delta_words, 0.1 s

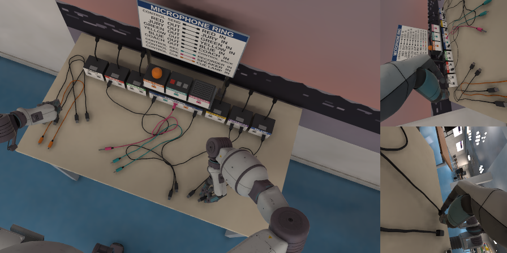R 167 1442 190, -48 80 -37, 43 -16 -89, 1, tips 18 42 153, 24 72 155, 9 54 80. L -486 1265 533, -13 70 71, -98 1 -19, 12, tips 21 -35 154, 23 -81 155, 8 -54 93. Base. Camera 1477, 7 94 34, 100 -7 0

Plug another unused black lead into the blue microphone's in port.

R right 5 up 13 away 6 cw 8 close 1t505508498i501495498m500502499 L down 1 tipaway 0 open 1t500500500i500500500m500500500 B500500500
